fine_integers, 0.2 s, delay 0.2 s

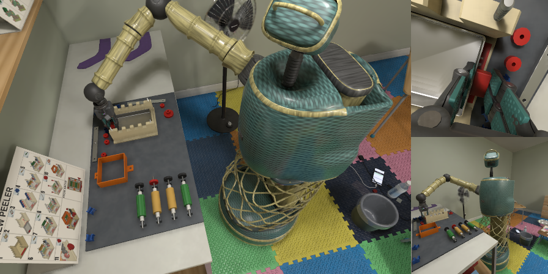R 791 -318 50, -1 1 -100, 100 3 -1, 26. Base. Camera 434 568 1012, -9 -58 -81, -98 20 -4
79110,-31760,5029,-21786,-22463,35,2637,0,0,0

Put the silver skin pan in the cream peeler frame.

78977,-31745,4537,-21759,-22431,114,1581,-4,0,-3
